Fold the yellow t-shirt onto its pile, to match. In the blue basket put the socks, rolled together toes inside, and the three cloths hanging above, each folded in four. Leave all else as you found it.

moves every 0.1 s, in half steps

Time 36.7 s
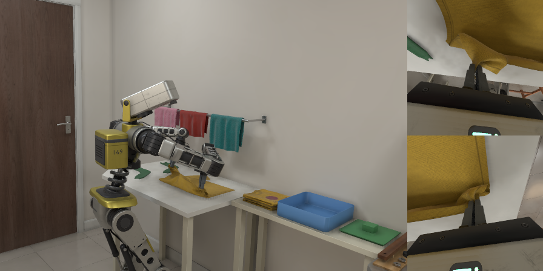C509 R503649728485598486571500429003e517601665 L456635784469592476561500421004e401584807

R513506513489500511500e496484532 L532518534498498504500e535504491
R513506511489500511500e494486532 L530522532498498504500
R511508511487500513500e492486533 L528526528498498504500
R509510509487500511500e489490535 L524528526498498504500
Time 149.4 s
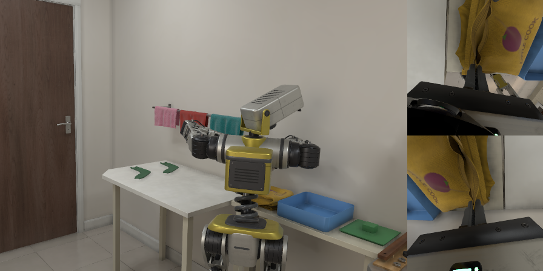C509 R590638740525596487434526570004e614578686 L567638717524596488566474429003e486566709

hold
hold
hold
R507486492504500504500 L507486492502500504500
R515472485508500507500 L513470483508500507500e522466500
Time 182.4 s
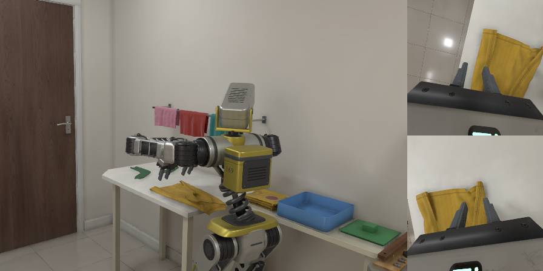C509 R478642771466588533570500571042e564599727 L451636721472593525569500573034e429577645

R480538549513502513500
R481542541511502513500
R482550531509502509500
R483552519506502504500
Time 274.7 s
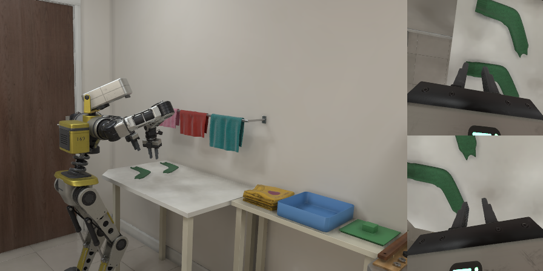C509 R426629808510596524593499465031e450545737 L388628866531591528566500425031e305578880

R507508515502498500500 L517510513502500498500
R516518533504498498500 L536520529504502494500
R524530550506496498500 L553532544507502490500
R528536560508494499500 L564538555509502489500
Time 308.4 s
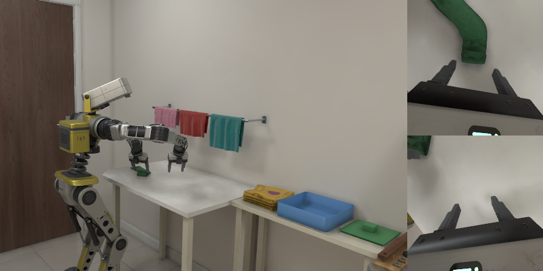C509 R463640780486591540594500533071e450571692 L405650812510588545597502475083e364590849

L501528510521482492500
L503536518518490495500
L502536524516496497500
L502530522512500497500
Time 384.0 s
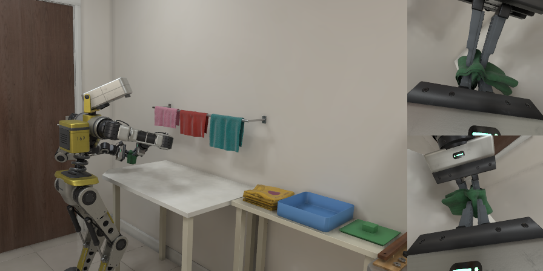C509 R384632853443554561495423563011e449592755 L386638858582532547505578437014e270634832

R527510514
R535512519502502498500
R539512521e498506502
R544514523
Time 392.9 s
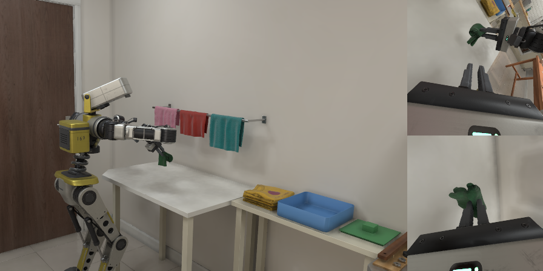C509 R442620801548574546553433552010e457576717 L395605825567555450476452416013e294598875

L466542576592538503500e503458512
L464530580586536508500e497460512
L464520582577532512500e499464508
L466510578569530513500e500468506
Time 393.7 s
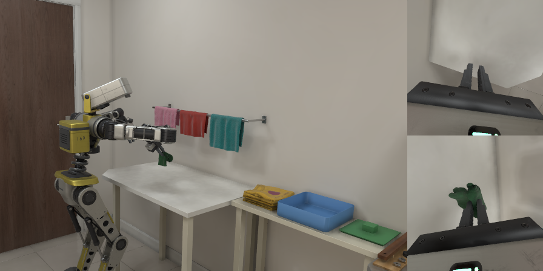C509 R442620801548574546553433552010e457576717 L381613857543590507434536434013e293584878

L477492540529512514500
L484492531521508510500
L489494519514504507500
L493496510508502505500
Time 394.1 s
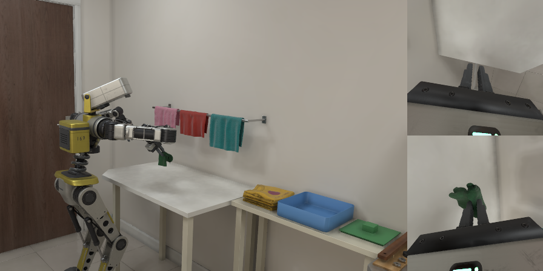C509 R442620801548574546553433552010e457576717 L376612865535591523426542448013e292582878

hold
hold
hold
B494500500
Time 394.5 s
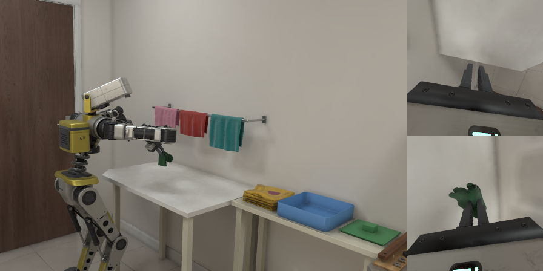C509 R442620801548574546553433552010e457576717 L376611866535591524425542449013e292582878

B481500500
L498498498 B465500500
B453500500
B447500500
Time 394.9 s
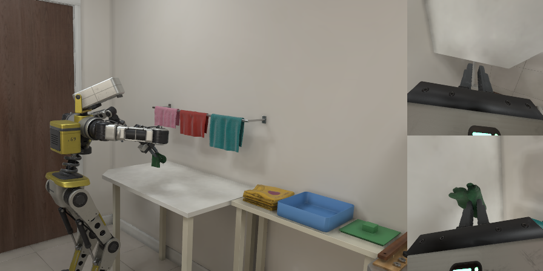C509 R431620790548574546553433552010e448576708 L364611855535591524425542449013e283582869

B448500500
B456500501
B470500501
B487500500
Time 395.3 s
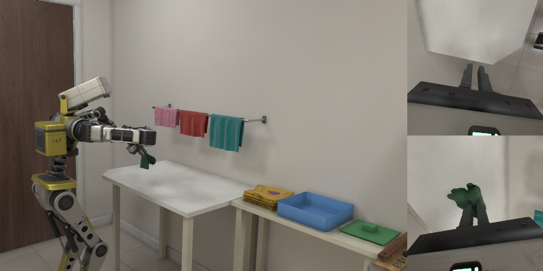C509 R418620778548574547553433552010e434576695 L352611843535590524425543449013e269582856

B499500496
B502500491
B501500484
B500500477
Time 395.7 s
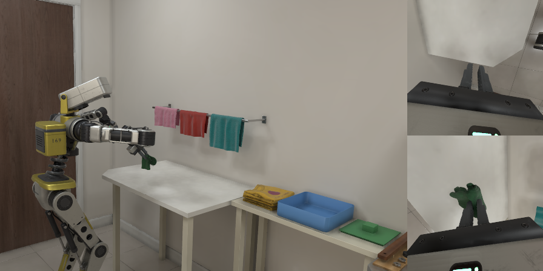C509 R420620775549574545555433550010e433576691 L356611842536591523424542451013e272582857

R500500498 B500500470
L502500500 B500500464
R500500498 B499500457
B499500451
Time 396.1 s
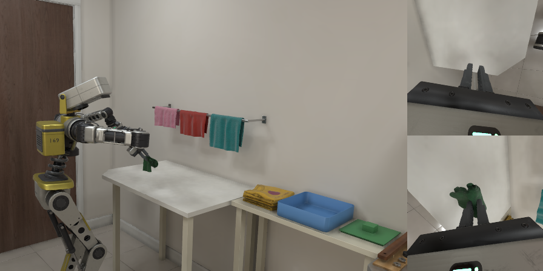C509 R424620762554575539560433544010e428576679 L368611836538591518418542460013e285582860

B500500445
L502500500 B500500440
R502500500 B500500436
L500500498 B500500431
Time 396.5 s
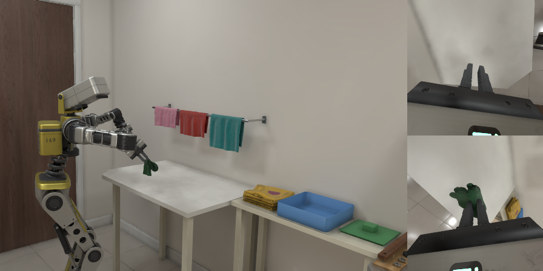C509 R428620742560574528567433532010e416576659 L386611824541591511413542476013e308582863

R500500498 B500500427
L500500500500502500500 B500500423
L500500500 B500500421
B500500418
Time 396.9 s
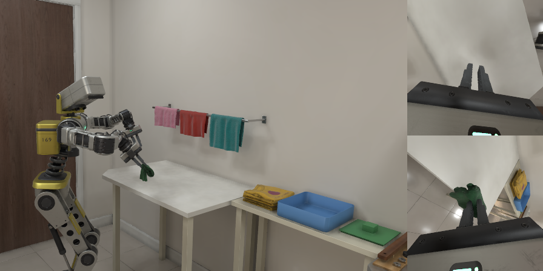C509 R426620715565574514573433516010e397576638 L405611805542591501409542497013e337582861

B500500416
B500500415
B500500414
R500500500500502500500 B500500414
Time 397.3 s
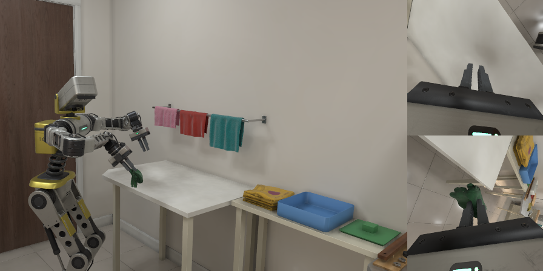C509 R418620686567574497574433497010e369576619 L420612779541591491412542520013e368582850

B500500414
B500500416
B500500417
B500500420
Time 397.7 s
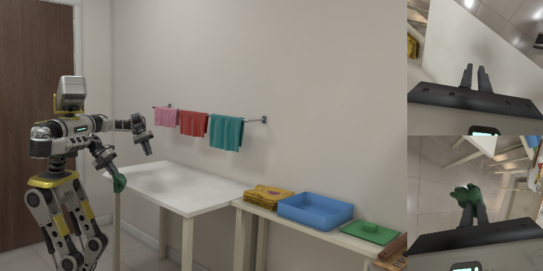C509 R402620662564574480571433478010e339576609 L427611751537591481419542542013e395582833

B500500422
B500500426
B500500429
B500500434
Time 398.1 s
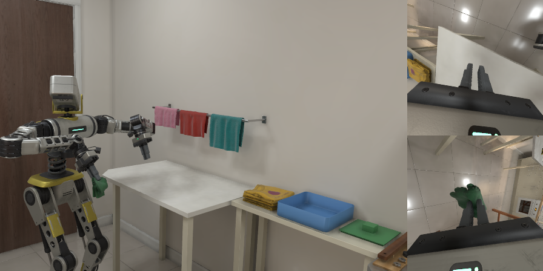C509 R384620644558574466565433463010e311576606 L428611725532591473431542558013e415582812

B500500439
B500500444
B500500449
B500500455
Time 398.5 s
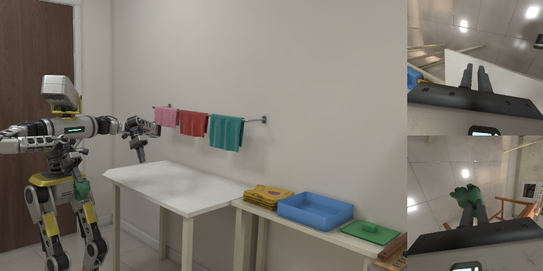C509 R369620633552574458558433453010e289576608 L425611707528591468441542569013e427582793

B500500461
R502500500 L500500502 B500500468
B500500475
B500500481
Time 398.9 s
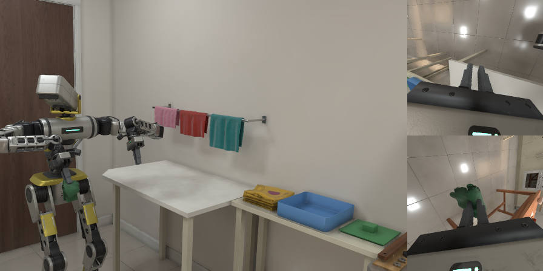C509 R360620629547574453553433448010e277576611 L422611697525591466447542574013e432582782

B500500488
R502500502 L502500502500498500500
B503500500
R502498500500500500500 B508500500
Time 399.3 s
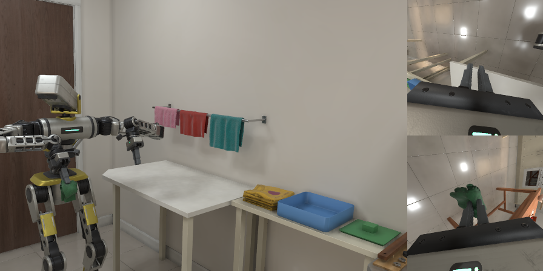C509 R359620628547574452553433447010e275576612 L423611695525591466448542574013e433582779

R500500498 L500500498 B515500500
B521500500
B527500500
B532500500
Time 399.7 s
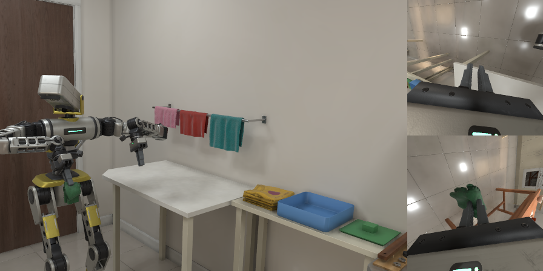C509 R366620621547574452553433448010e280576606 L429611688525591466448542574013e439582773

B538500500
B543500500
B548500500
B552500500
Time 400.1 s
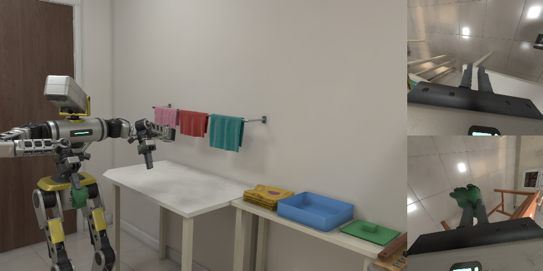C509 R379620607547574452553433448010e293576593 L443611675525591466448542574013e452582760

B556500500
B560500500
B564500500
B567500500
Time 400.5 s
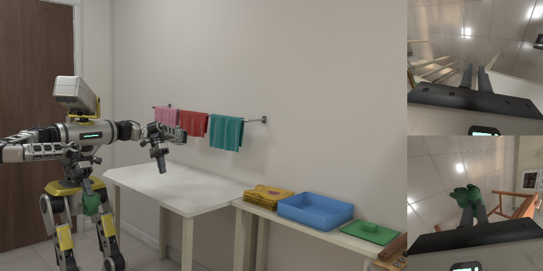C509 R395620591547574452553433448010e311576575 L459611659524591466448542574013e470582742

B569500501
B571500501
B573500500
B574500500
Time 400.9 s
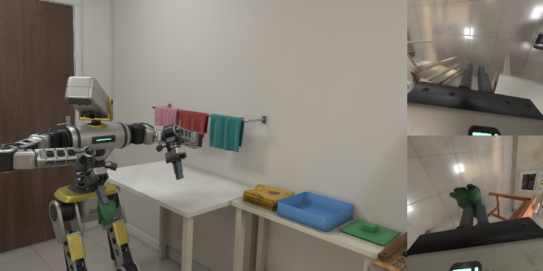C509 R420620567547574452553433448010e333576554 L483611635524591466448542574013e491582721

B575500500
B575500500
B575500500
B573500501
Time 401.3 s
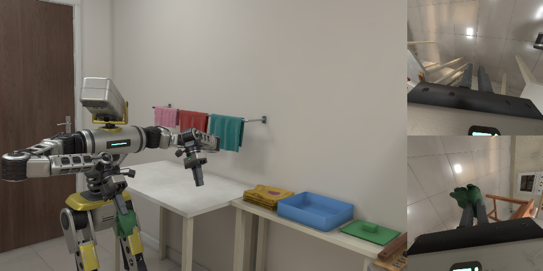C509 R443620544547574453553433448010e356576531 L506611612524591466448542574013e514582698

B572500501
B570500500
B568500500
B565500500
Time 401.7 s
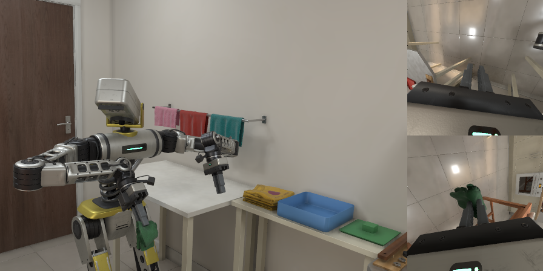C509 R464620523547575453553433448010e377576510 L527611591524591466447542574013e536582677

B562500500
B558500500
B554500500
B550500500
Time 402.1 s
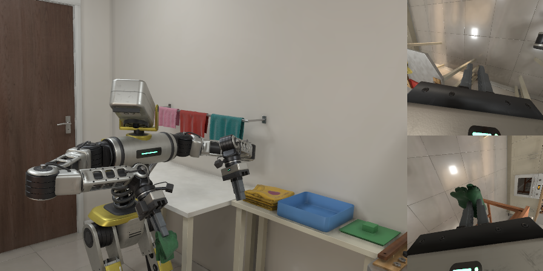C509 R479620508547575453553433448010e395576492 L543611576524591466447542574013e554582659

B545500500
B540500500
B534500500
B529500500
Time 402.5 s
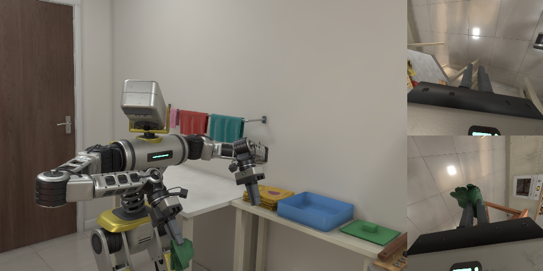C509 R493620495547575453553433448010e408576479 L556611562524591466447542574013e566582647

B523500501
B517500501
B511500500
R500498502500500498500
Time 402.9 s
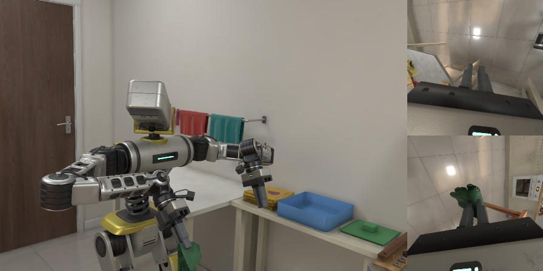C509 R498620490547574453553433448010e413576474 L561611558524591466447542574013e572582642

hold
hold
hold
hold
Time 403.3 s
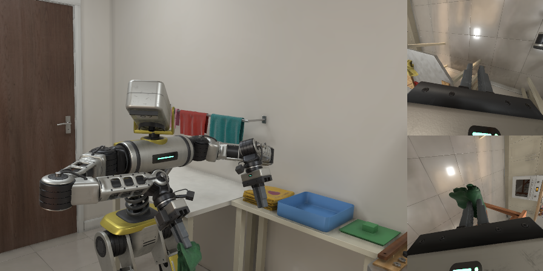C509 R498620490548574453553433448010e413576474 L561611558525591466447542574013e572582641

hold
hold
hold
hold
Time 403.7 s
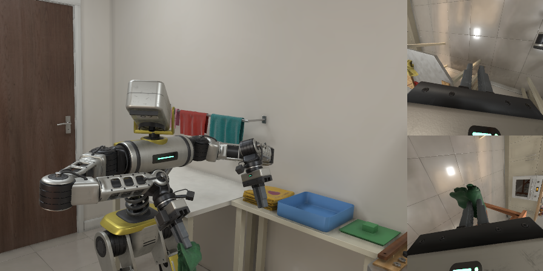C509 R498620490548574453553433448010e413576474 L561611558525591466447542574013e572582641

hold
hold
hold
hold
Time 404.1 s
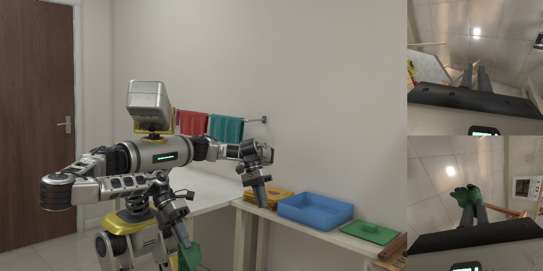C509 R498620490548574453553433448010e413576474 L561611558525591466447542574013e572582641

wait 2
B501500503
B505500510
B509500517
B512500524
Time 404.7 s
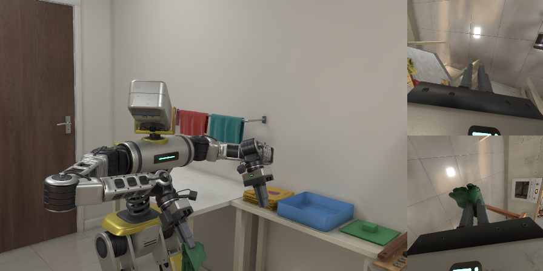C509 R502620490549574454554433449010e418576471 L563611559526591466446542572013e572582643

R502500500 B515501531
L500500502 B519501537
B523501543
B526501549
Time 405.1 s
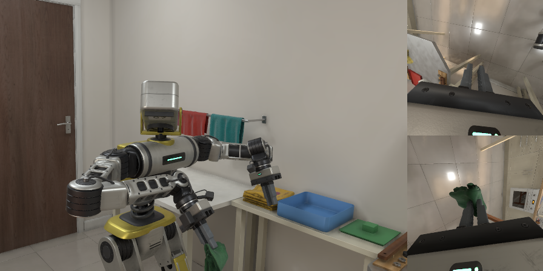C509 R519620491553574459559433455010e437576463 L572611567529591469438542566013e572582651

B528501556
R502500502 B530501561
B533502565
B536503569
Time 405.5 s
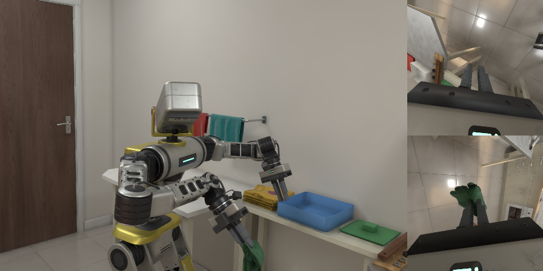C509 R546620497560574470566433466010e471576455 L585611580534591475427542554013e570582663

L502500502 B538503574
R500500500500498500500 B539503577
R500500500 B540503580
B542503582
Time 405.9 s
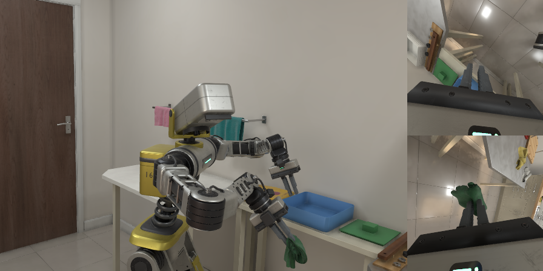C509 R579620510565574485572433482010e515576453 L599611601539591483417542536013e565582678

B543503584
B543503585
B543503586
B544504586
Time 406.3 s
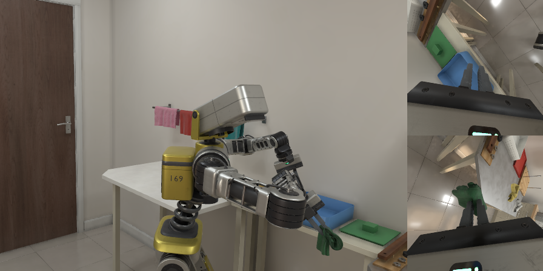C509 R612620534567574501574433501010e564576462 L607611627542591493410542514013e555582693

B544504585
R500500502 B543503584
B541503582
B540503580
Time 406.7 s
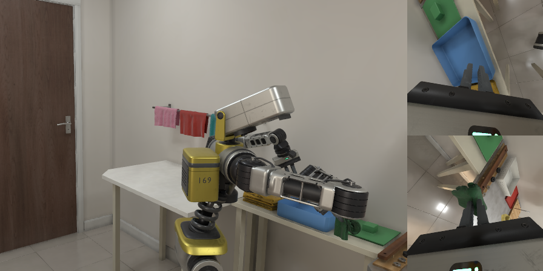C509 R634620561565574516572433517009e609576484 L610611650542591503409542494013e542582705

B539503577
B537502573
B535502569
B533502565
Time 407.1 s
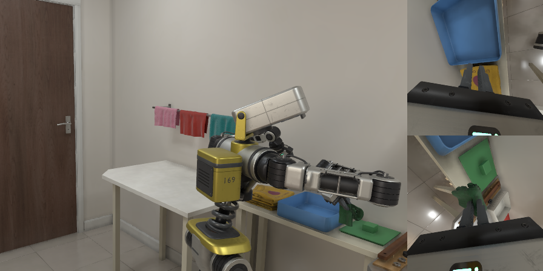C509 R651620596559574532566433535009e642576511 L606611677540591513414542472013e529582712

B531502560
B528501555
R500498498 L500500498 B525501549
B522501543
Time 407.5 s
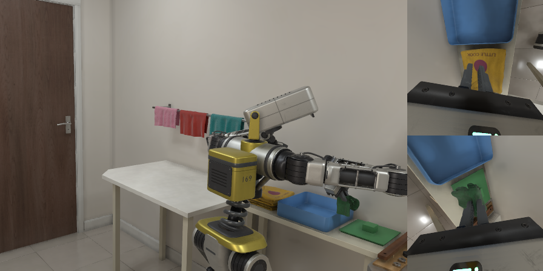C509 R658620622553574541559433545009e663576536 L599611694537591520420542458013e518582716

B519501537
L500500500 B515500531
R500500498 B512500524
B509500516
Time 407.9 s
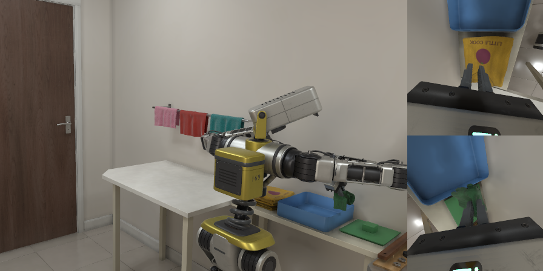C509 R660620637549574546554433551009e673576552 L595611703535591523424542450013e512582717

R500500498 L502500500 B505500509
hold
hold
hold
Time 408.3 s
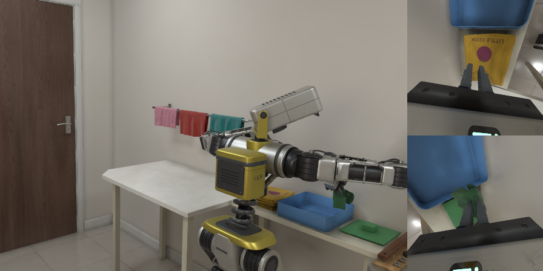C509 R660620639548574547553433551009e674576554 L594611704535591524425542449013e511582717

L500500500
hold
hold
hold
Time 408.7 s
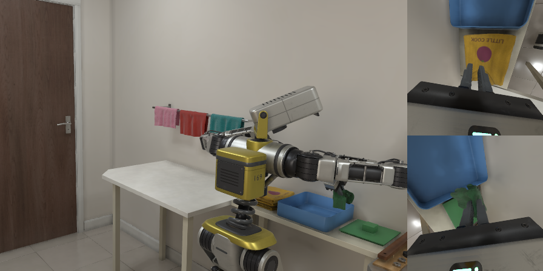C509 R660620639548574547554433551009e674576554 L594611704535591524425542449013e511582717

hold
hold
hold
R497500516
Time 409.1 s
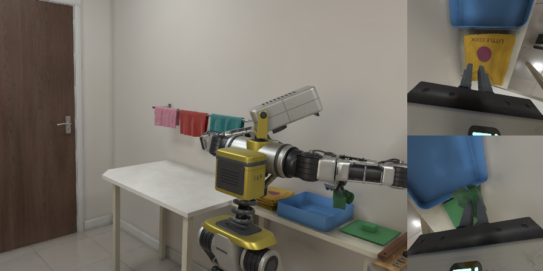C509 R660620639548574547554433551009e674576554 L594611704535591524425542449013e511582717

R493500534502500498500
R490504549502498496500
R490508557504498494500
R490510557504498494500
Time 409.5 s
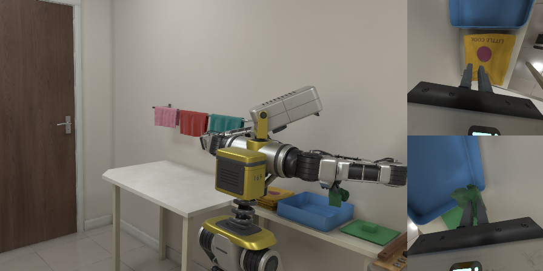C509 R658621650550572549551430550009e675578565 L594611704535591524425542449013e511582717

R492512554504500494500
R494516550504498496500
R497520546504498496500
R501520540504498494500
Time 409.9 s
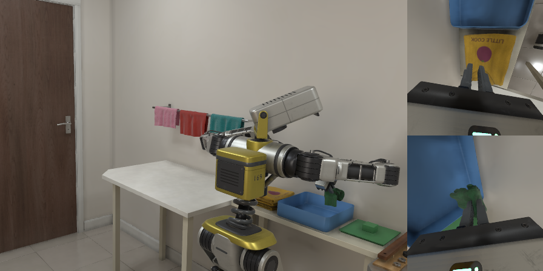C509 R657625661552569551549427548009e674581575 L594611704535591524425542449013e511582717

R503522536
R506528533502500496500
R508536531504500496500e492516523
R508544527
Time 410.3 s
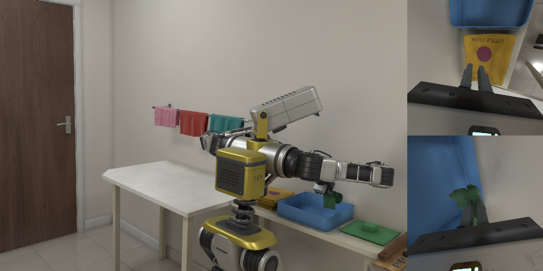C509 R658631668554566553547425546009e672584581 L594611704535591524425542449013e511582717

R506550523502498498500
R505550512
R498548502
R487546489
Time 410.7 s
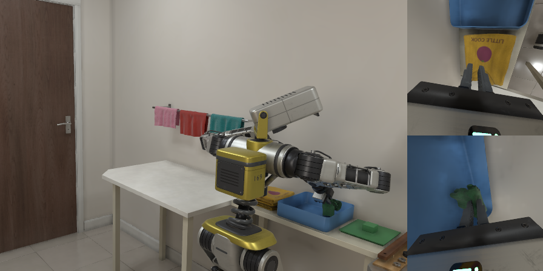C509 R659642670554565554546424546009e671590583 L594611704535591524425542449013e511582717

R476542478496500502500
R472530472491500507500
R474516472487500513500
R476510474483500517500e504488498
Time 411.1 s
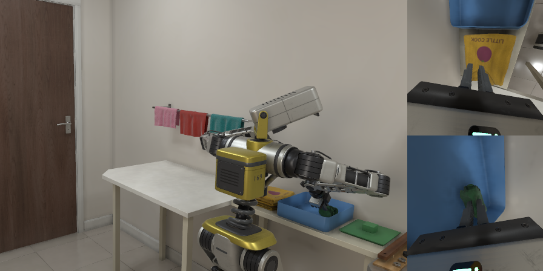C509 R653648664549572549551431551009e670593582 L594611704535591524425542449013e511582717

R476508476483500517500e504486500
R476506478483500517500
R481504481485500515500
R485504487489500511500
